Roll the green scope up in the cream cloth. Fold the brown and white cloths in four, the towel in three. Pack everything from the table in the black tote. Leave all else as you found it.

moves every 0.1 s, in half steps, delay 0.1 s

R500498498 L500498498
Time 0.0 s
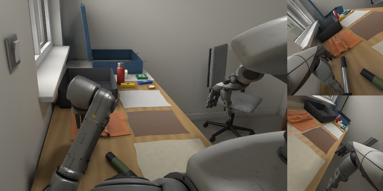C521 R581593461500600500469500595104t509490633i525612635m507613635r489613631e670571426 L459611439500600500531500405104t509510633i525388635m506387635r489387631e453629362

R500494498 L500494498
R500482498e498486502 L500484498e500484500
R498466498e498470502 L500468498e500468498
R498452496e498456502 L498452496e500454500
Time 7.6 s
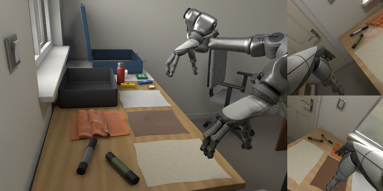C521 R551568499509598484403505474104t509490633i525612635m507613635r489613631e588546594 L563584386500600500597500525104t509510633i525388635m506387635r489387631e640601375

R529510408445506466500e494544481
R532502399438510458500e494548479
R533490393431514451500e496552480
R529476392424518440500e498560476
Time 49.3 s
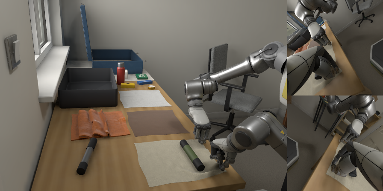C521 R572635473500600497520497402000t517542631i519561633m507547578r489543569e596602577 L582634430500600500530500405000t518453632i519444633m507452568r489454560e656617367

R502504496t498492502 Lt504466480
R502506496t499496502i499499501 Lt504466480
R502506496t499495502i500499501 Lt504466480
R502508496t500498502i500499501 Lt504466480
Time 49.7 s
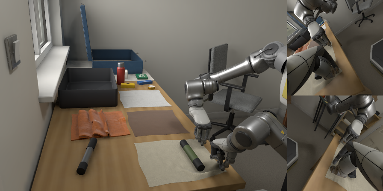C521 R572634472500600497520497402000t517539633i517562635m507547580r489544572e596602577 L582634430500600500530500405000t518453632i519444633m507452568r489454560e656617367

R502508496t500501501i500499501 Lt504466480
R502508496t500502501i500496501 Lt504466480
R503508494t501504500i501495500 Lt504466480
Rt501505500i501494499 Lt504466480
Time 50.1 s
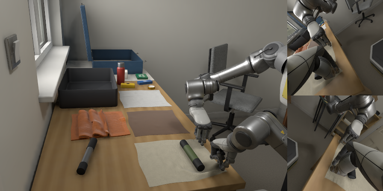C521 R573634471500600498520498402000t517539635i517558636m507547580r489544572e596602576 L582634430500600500530500405000t518453632i519444633m507452568r489454560e656617367

R502508498t501505500i501494498 Lt504466480
Rt501505500 Lt504466480
Rt501506500 Lt504466480
R502508498t501507499 Lt504466480
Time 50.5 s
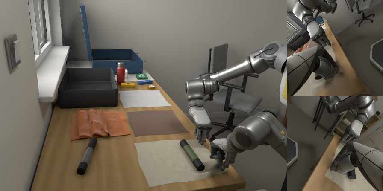C521 R572634471500600498520498402000t517541635i518555635m507547580r489544572e595602576 L582634430500600500530500405000t518453632i519444633m507452568r489454560e656617367

Rt501508499 Lt504466480
Lt504466480
R504508500t501507499 Lt504466480
Rt501511497i501494498 Lt504466480
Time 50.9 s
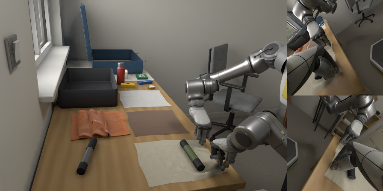C521 R572634471500600498520498402000t517544636i518556636m507547580r489544572e595602575 L582634430500600500530500405000t518453632i519444633m507452568r489454560e656617367

Rt503527489i504477490m500500498r500500497 Lt504466480
Rt506541478i508463479m500500496 Lt504466480
Rt506544473i509458473r500500497 Lt504466480
Rt506543474m500500497r500500497 Lt504466480
Rt506542475m500500497r500500497 Lt504466480
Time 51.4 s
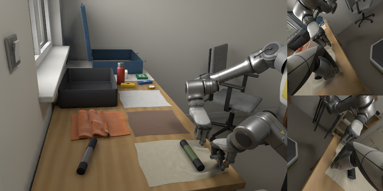C521 R572634471500600497520498402000t518548635i518557636m507547576r489544568e596602576 L582634430500600500530500405000t518453632i519444633m507452568r489454560e656617367

Rt506542475m500500497r500500497 Lt504466480
R502498498500502498500t506542475m500500497r500501497 Lt504466480
R502490498500506498500t506542475m500500497r500501497 Lt504466480
R500482498500506500500t506542475m500500497r500501497 Lt504466480
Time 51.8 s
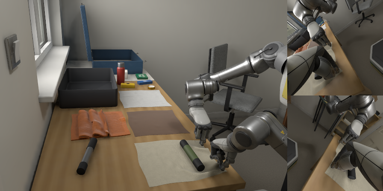C521 R572634471500600498520498402000t518548635i518557636m507547573r489544565e595602575 L582635430500600500530500405000t518453632i519444633m507452568r489454560e656617367

R500478500500506500500t506542475m500500497r500501497 Lt504466480
R500484500t506542475m500501497r500501498 Lt504466480
R502494500500504498500t506542475r500501499 Lt504466480
R502498500t501508496i502488496m500500502r500500502 Lt504466480
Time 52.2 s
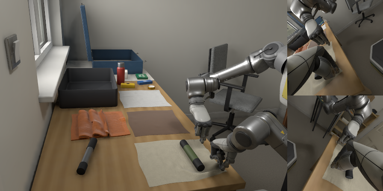C521 R572631471501600498516498401000t518548635i518557636m507548569r489545561e595601576 L582634430500600500530500405000t518453632i519444633m507452568r489454560e656617367

R502498500500500500500t501508496m500499504r500499504 Lt504466480
Rt502510495i502487495m500499505r500499504 Lt504466480
Rt504520491i504477489m500501499r500501499 Lt504466480
Rt504518492i503487494m500500499r500501498 Lt504466480
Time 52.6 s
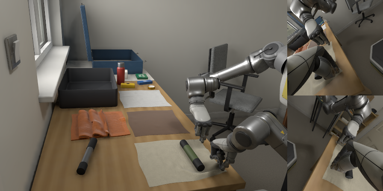C521 R572630471501600498515498401000t518545635i518556636m507547572r489545564e595601576 L582634430500600500530500405000t518453632i519444633m507452568r489454560e657617367

Rt500500499i501507502m499499515r500500499 Lt504466480
Rt495470503i501534504m498511544r500499503 Lt504466480
Rt492452502i502551500m499543559r500499506 Lt504466480
Rt493456500i506546496m501559543r500499506 Lt504466480
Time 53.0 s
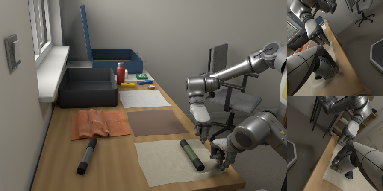C521 R572630471501600498515498401020t515529637i519579640m506551605r489545565e595601576 L582634430500600500530500405000t518453632i519444633m507452568r489454560e657617367

Rt496471495i506524495m502550517r500499505 Lt504466480
Rt498485496m501525502r500499503 Lt504466480
Rm500511500 Lt504466480
Lt504466480
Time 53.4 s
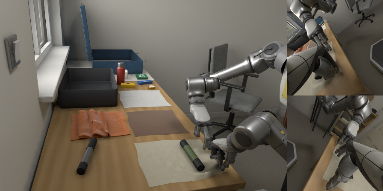C521 R572630471501600498515498401103t509492633i525613635m507608636r489544571e595601576 L582634430500600500530500405000t518453632i519444633m507452568r489454560e657617367

Rt500502501i500498501m500500499 Lt504466480
Rt501505501i500495501m500495499 Lt504466480
R500500498t501506501i500493501 Lt504466480
R500500498502502500500t501506500i500495500m500494500 Lt504466480
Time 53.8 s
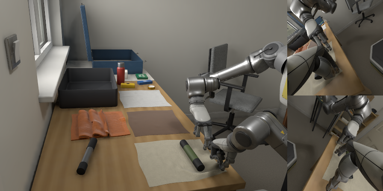C521 R572630471501600498515498401103t509491633i526611635m507610635r489543571e595601576 L582634430500600500530500405000t518453632i519444633m507452568r489454560e657617367

R500498498502504502500t500502501i500501500m500498501 Lt504466480
R500498498500504502500t500514502i500494501m500492501r500500499 Lt504466480
R500498496t500502500i500497500m500497500r500500501 Lt504466480
R500500496500502500500t501503499i500495500m500496500r500500501 Lt504466480
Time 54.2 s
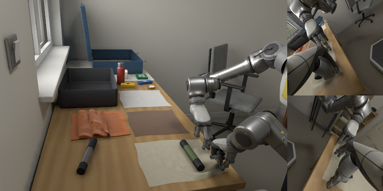C521 R572631470500600498513498401090t510499635i526606636m507604636r489543571e595602575 L582634430500600500530500405000t518453632i519444633m507452568r489454560e657617367

R500500498500504500500t500502498i500495499m500495499 Lt504466480
R500500498t501507499i500492499m500491500 Lt504466480
R498500498500504502500t502509500i500490500m500490500 Lt504466480
R498502498t502510500i500490500m500489500 Lt504466480
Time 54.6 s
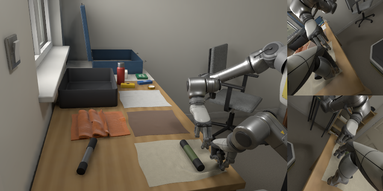C521 R572631469500600498511498401075t511506634i526597635m507596635r489543572e595602575 L582634430500600500530500405000t518453632i519444633m507452568r489454560e657617367

R502504498t502510500i500495500m500495500 Lt504466480
R502506500t501504500i500495500m500495500 Lt504466480
R502508500t500503500i500495500 Lt504466480
R500508500t500508499i500495499m500495499r500500498 Lt504466480
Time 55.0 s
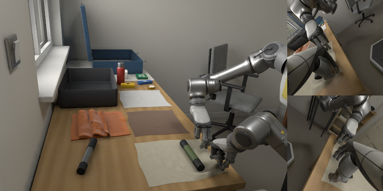C521 R571632469500600498510498401054t513517634i526588635m506586635r489543572e595603574 L582634430500600500530500405000t518453632i519444633m507452568r489454560e657617367

R502506500t500499500i500499500m501500500r500500499 Lt504466480
R502504500t500499500m500501500 Lt504466480
Ri500500501m500501501r500500501 Lt504466480
Lt504466480
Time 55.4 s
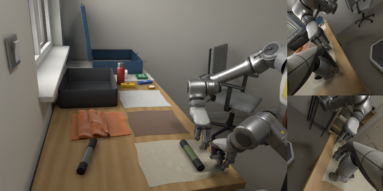C521 R571633469500600498510498401050t513518634i526584635m507584635r489543570e596604574 L582634430500600500530500405000t518453632i519444633m507452568r489454560e657617367

Lt504466480
Lt504466480
Lt504466480
Lt504466480
R500502500 Lt504466480
Lt504466480
R502502500 Lt504466480
R502502500 Lt504466480
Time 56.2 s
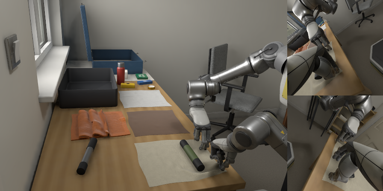C521 R571634469500600498510498401049t513518634i525583636m507584636r489543571e596604574 L582634430500600500530500405000t518453632i519444633m507452568r489454560e657617367

Lt504466480
R502502500 Lt504466480
R502504500 Lt504466480
Rt500500501 Lt504466480
Ri500501500 Lt504466480
Ri500501499 Lt504466480
R502506502 Lt504466480
Lt504466480
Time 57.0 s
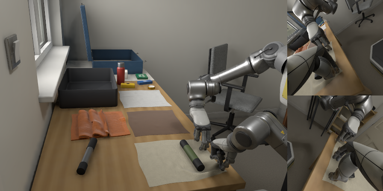C521 R571634469499600499510499400050t513518634i525584635m507584636r489543571e596604574 L582634430500600500530500405000t518453632i519444633m507452568r489454560e656617367

Lt504466480
Rt500499500 Lt504466480
Lt504466480
R502506500500500498500 Lt504466480
R502504500502500498500t500498500 Lt504466480
Lt504466480
Lt504466480
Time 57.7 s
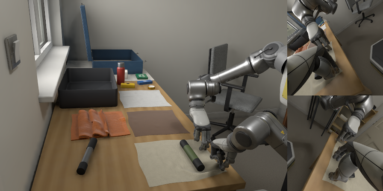C521 R571634469500600500510500400050t513518634i525584635m507584635r489543571e595603574 L582634430500600500530500405000t518453632i519444633m507452568r489454560e656617367

Lt504466480
R502506502 Lt504466480
Lt504466480
Lt504466480
Lt504466480
Lt504466480
Rt500499500m500499500 Lt504466480
R502506500t500502500 Lt504466480
R502504500t501510499i500496500m500495499r500500498 Lt504466480
R502504498t502521496i499490499m500490498r500500497 Lt504466480
Rt503532492i499484498m500485496r500500497 Lt504466480
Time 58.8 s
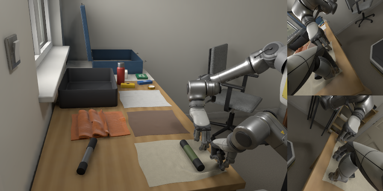C521 R571634469500600500510500400047t513519634i525583635m507582635r489544571e595603573 L582634430500600500530500405000t518453632i519444633m507452568r489454560e656617367

R502504498t502529491i499483497m499485496r500500497 Lt504466480
R502504498t500515495r500500497 Lt504466480
R502502496t498501500i500497499m500498500r500500499 Lt504466480
Rt496488506i500502502m501504503r500500502 Lt504466480
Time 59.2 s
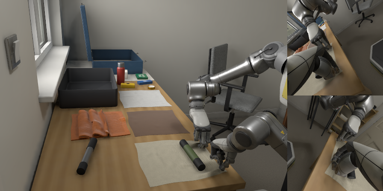C521 R571635468500600500510500400000t519552626i525567633m506565631r489544567e595604573 L582634430500600500530500405000t518453632i519444633m507452568r489454560e656617367

R502500498t495477507i501509503m501510504r500500505 Lt504466480
R502500498t497482505i501506503m500506503 Lt504466480
R502502496t498487503i501509503m500505502 Lt504466480
Ri501506502m500501501 Lt504466480
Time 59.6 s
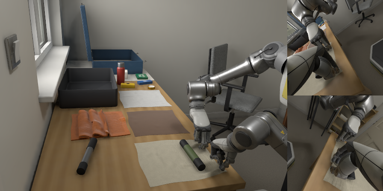C521 R571634468500600500510500400021t516533633i525569634m507572634r489543571e595604572 L582634430500600500530500405000t518453632i519444633m507452568r489454560e656617367

R502506498i501506501m500501501 Lt504466480
R502508498t500498501i501503501 Lt504466480
R502506498t500501500i501500500m500499500 Lt504466480
R502506498t501508499i500496500m500497499r500500499 Lt504466480
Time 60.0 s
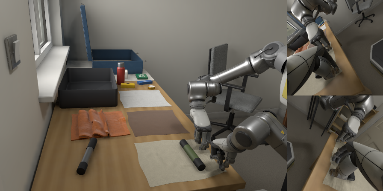C521 R572634467500600500510500400028t515529634i526573635m507573635r489544571e595604572 L582634430500600500530500405000t518453632i519444633m507452568r489454560e656617367

R502506498t502517496i499492498m500493497r500500497 Lt504466480
R502506496t502525492i498488497m500489496 Lt504466480
Rt502525490i498486496m499488496r500500497 Lt504466480
R502502498t501517493m499491497r500500497 Lt504466480
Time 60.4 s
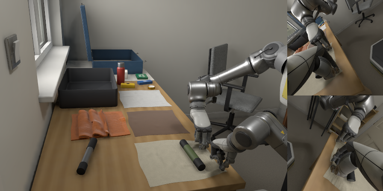C521 R572635466500600500510500400004t518545630i525564633m507566633r489544569e595604571 L582634430500600500530500405000t518453632i519444633m507452568r489454560e656617367

R502504498t500512495r500500497 Lt504466480
Rt500510496m500495499r500501497 Lt504466480
R502504498t500510497i499492498r500501497 Lt504466480
R502506498t500510497r500501497 Lt504466480
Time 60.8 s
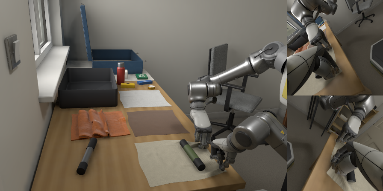C521 R572635466500600500510500400000t519550629i525562633m506561632r489544565e595604571 L582634430500600500530500405000t518453632i519444633m507452568r489454560e656617367

R502506496t500511496i499491498m500494498r500501497 Lt504466480
R502506496t500511496 Lt504466480
R502506496t500512495i499491497m500494498r500501499 Lt504466480
Rt500513495i499491497m500494498r500501499 Lt504466480
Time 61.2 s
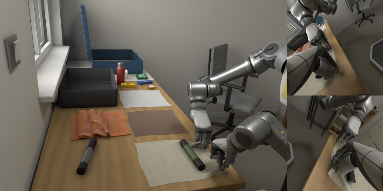C521 R572634465500600499510499400000t519549631i525561634m506560633r489545561e594604570 L582634430500600500530500405000t518453632i519444633m507452568r489454560e656617367

R502506496t501518492i498488496m500491496 Lt504466480
Rt502520490i497488495m500490495 Lt504466480
R502506496t503529483i496483492m499486492 Lt504466480
Rt503530483i496482492m499485492 Lt504466480
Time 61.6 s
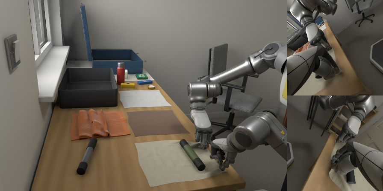C521 R572634465500600500510499401000t519549631i525560634m506559633r489546560e594604570 L582634430500600500530500405000t518453632i519444633m507452568r489454560e656617367

Rt503530483 Lt504466480
Rt503530482i498480491m502490494 Lt504466480
R500506500t504531482 Lt504466480
Rt504531482i500479491 Lt504466480
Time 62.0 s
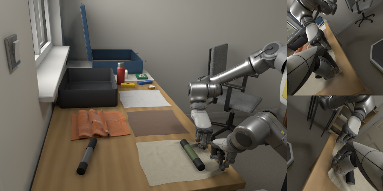C521 R572634464500600499510499401000t519549631i521562635m505554631r489546560e594604569 L582634430500600500530500405000t518453632i519444633m507452568r489454560e656617367

Rt504531482 Lt504466480
R502506500t504531482 Lt504466480
Rt504531482m499489494 Lt504466480
Rt504531482 Lt504466480
R502506500t504532481i502477490 Lt504466480
Rt504532481 Lt504466480
Rt504532481 Lt504466480
R502502500t504532482 L500498500502500498500t504466480
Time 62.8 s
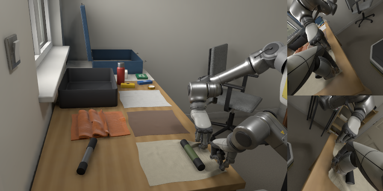C521 R572634464500600499510499400000t518549631i520562635m507555632r489546560e594604569 L582634430500600500530500405000t518453632i519444633m507452568r489454560e656617367

R500496500502500496500t504532482 L498490500502500496500t504466480
R498488500503500494500t504532482m498488494 L496482500503500494500t504466480
R496478500503500492500t504532481m498488493 L496476498503500492500t504466480
R494474499503498490500t504532481 L492472497503500490500t504466480i506533479
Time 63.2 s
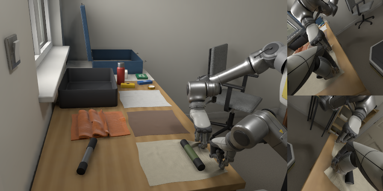C521 R571633464503600501510500400000t518549631i520563635m507555632r489546560e593603569 L581632430503600501530500405000t518453632i519444633m507452568r489454560e655616366

R490472499501498488500t504532481 L488472497503500488500t499505502i498493502m500500503r500501502
R490480499501498490500t504532481 L490480497t500502502i499497502m500501512r500503511
Rt504532481 L496490500500500496500t500500502i499499502
Rt504532481 L502496500
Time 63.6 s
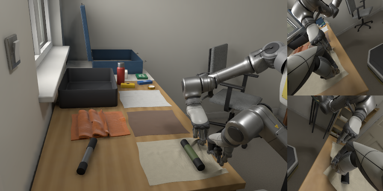C521 R569629464510599502511501401000t519549631i520563635m507555632r489546560e590599567 L579628430510599503530500405000t518455634i518440635m507453576r489457567e650612366

R504498500t504532481 Li500504500
R502498500t504532481 Lt501488496i502512496
Rt504532481 Lt503472487i505528486m500500497r500500497
Rt504532481 Lt503476489i505523489
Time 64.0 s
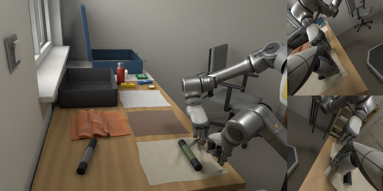C521 R570628464510599502511501401000t519549631i520563635m507555632r489546560e589599567 L579628430510599503530500405000t518454634i518443636m507453580r489457571e650612366

Rt504532481 Lt503486494i502513494m500500496r500500497
Rt504532481 Lt501496498i501504499m500500497r500500497
Rt504532481 Lt501498499i501502500m500500497r500500497
Rt504532481 Li501502499m500500497r500499497
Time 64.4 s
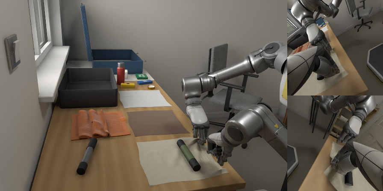C521 R570628464510599502511501401000t519549631i520563635m507555632r489546560e589599567 L579628430510599503530500405000t518454634i518442636m507453575r489457566e650612366

Rt504532481 Lm500500497
Rt503527486i502478491m498490495r500500501 Lm500500499r500499499
R504498500500500502500t500512495i503486495m499497499r500499505 L502496500500498500500r500499500
R504500502500500504500t499495502i502497499m500503502r500497508 L504496500500496502500m500500501r500500501
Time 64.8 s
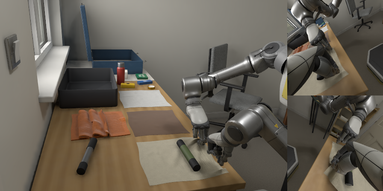C521 R570628464510599502511501401000t519550631i526561635m505556632r489546561e589599567 L579628430510599503530500405000t518454634i518441635m507453572r489455564e650612366

R504500502500500504500t498490503i499501500m502505503r500499506 L504494500
R504500500500500504500t498489503m501506503r500499506 L504494500498496502500m500500501
R506500501497500506500t499493502 L504494500498496502500t500498498
R506500501497500506500t500498500m500501500 L504496498500496504500
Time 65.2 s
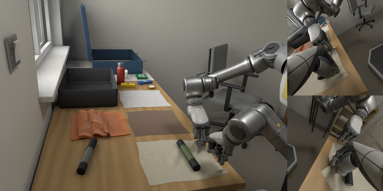C521 R570629464507600502511501401005t517540634i525561635m507561635r489544570e590600567 L580627430509600502533499406000t518454634i518441635m507453573r489456565e650612366

R506500501499500506500t500501500m500499500 L504494498500496504500
R506502501499500506500 L504494500500494502500
R506504501 L502494500500494502500
R506506503500500504500 L502494500498496502500t499505501i499498501m500500507r500501506
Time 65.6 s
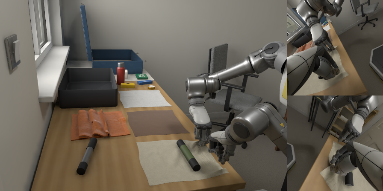C521 R571629464503600501511500401005t517540634i526561635m507561635r489544571e591601568 L580626429507600503536500407000t518455633i518442635m507453573r489456565e651613365

R508508503499500506500 L504494498498496504500t500502501i500501501
R508510503 L504494500500496504500
R508512503 L504494500500494502500i500503499
R506512503 L504494500500494502500t500498500r500500501
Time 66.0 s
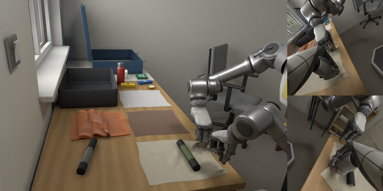C521 R572631464500600500511500401005t517540634i526561635m507561635r489544571e592602569 L580625429505600502539500408000t517457634i518442636m507453580r489457571e653613365

R506512503m500501500 L504494498498496502500
R505508507t499496500i500504500m500504500 L504494498498496502500t500498500i500501500
R503504510t500498500i500502500m500501500 L504494500500496502500t502492497i502511496m500500499r500500499
R501500514t500497500i500503500m500503500 L504494500500496504500t505476489i505527487m500500497r500500497
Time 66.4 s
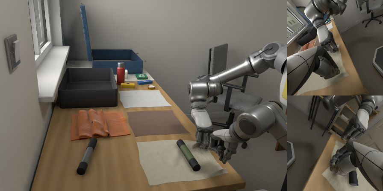C521 R572634465500600500511500401009t516538634i526563635m507563635r489544571e594603570 L581624429504600501542499409000t517456634i518442636m507453580r489457572e653613365

R501498514t500499500i500501500m500501500 L502494500498496504500t505476489i505527487m500500496r500500497
R501498514t499497500i500503500m500504500 L504494500498494502500t503485494i503517493r500500497
R501498514t500499500i500501500m500501500 L504494500500494502500t501495497i501508497m500500497r500500497
R501498512t500497500i500503500m500503500 L504494498500496502500t500501499i501501499m500500497r500500497
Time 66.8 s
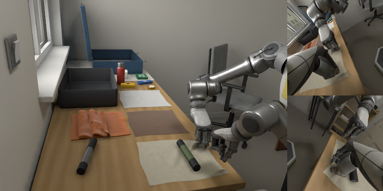C521 R572634468500600500511500401014t516535635i526566635m507566635r489544571e594603573 L581623429502600500545500411000t518455633i518445635m507453576r489457568e654614365

R499498512t500499500i500499500m500501500 L502494498500498502500m500500497r500499497
R499498510t499497500i500503500m500503500 L502496500500498502500m500500497
R499500508t499494500i500507500m500506500 L502498502500498502500i500502500r500499499
Rt499491500i500512500m500509500 L504498502m499500500
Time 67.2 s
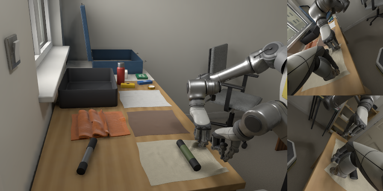C521 R572634470500600500511500401020t516533635i526569635m507568635r489544571e595602575 L581623429500600500547500412000t517457633i519444635m507452572r489456564e655614364

Rt498490500i500511500m500510500 Lt500497499i500504499m500500501r500500501
Rt498489500i500509500m500511500 Lt503484494i503518492
Lt502492497i502509496m500500497r500499497
Lt500499500i501500500r500499497
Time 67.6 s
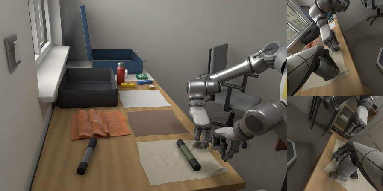C521 R572634471500600500511500401046t514520635i526582636m507582635r489544571e595602575 L581622429500600500547500412000t517457633i518446635m507453573r489455565e655614364

Lm500500498
R502486500500504502500 L500496500500496500500t500500499m500500501r500500501
R500466502498512502500 L500496498500488500500t500499499m500500503r500501502
R500454504498520500500 L500494498500482500500r500501502
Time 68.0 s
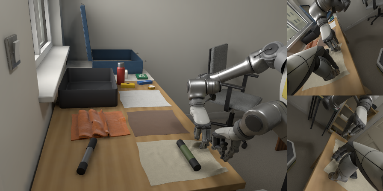C521 R572632471500600500509500400050t513518635i526583636m507584635r489544571e595602575 L581622429500600500549500413000t517458633i519444636m507453571r489455563e655614364

R499452506500526500500 L502494500500476500500t504483494i503518492m500500502r500501502
R497460506500530500500 L500492500500474500500t506469484i506532481m501500500r500500501
R497470506500532500500 L500492498500472500500t507468482i508533479m500500497r500499497
R497478506500532500500 L498492498498470500500t505476488i506524486r500499497
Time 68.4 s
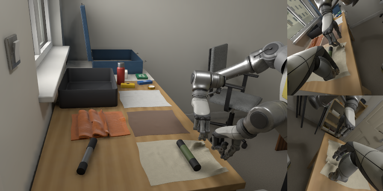C521 R571623472500600499490499401050t513518635i526583636m507584635r489544571e595601576 L581621428500600501563500423000t518455632i518446635m507453573r489455565e656616366

R497480506500534500500 L498492498498470502500t503485493i504516492m500500497r500499497
R496482504500534500500 L500490498500470502500t501495497i502508497m500500497r500499497e500516520
R498482504500534502500 L500492498500470500500t499504500i501499501
R498484504500532502500 L500492500500470500500t499504500i501498501m500499498r500499499
